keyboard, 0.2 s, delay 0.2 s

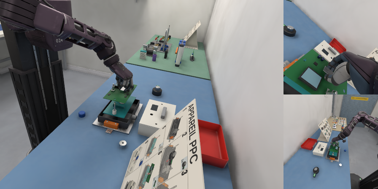R -36 360 649, 0 100 0, 96 0 -27, 11, tips 13 27 104, 20 50 105, 6 50 105, -8 33 50, -17 33 45. Base. Camera 1358, 6 50 86, 99 -11 0

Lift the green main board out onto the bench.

> a12 r8 s8 x11 ring 0 1 -1
